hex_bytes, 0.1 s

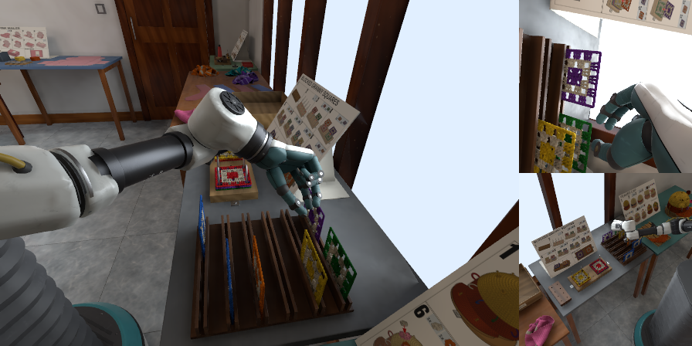R 96 297 339, 49 70 -52, 64 11 76, 20, tips 15 30 124, 24 64 125, 6 64 125, -10 40 66, -21 39 59. Base. Camera 445, 2 56 83, 100 -3 0

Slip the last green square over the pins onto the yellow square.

76B8208B28578CC98FCA5800800800800800800800800800800800800800800800800800800
